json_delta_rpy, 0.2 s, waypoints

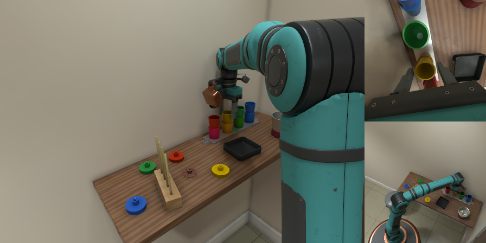R 611 -464 91, 0 0 -100, -100 9 0, 60. Base. Camera 93 217 458, 69 -58 -42, -66 -75 -6

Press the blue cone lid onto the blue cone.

{"arm": {"position": {"x": 0.0, "y": 0.1, "z": 4.3}}, "base": {"forward": 0.2, "left": -0.1, "turn_left": 0.0}}
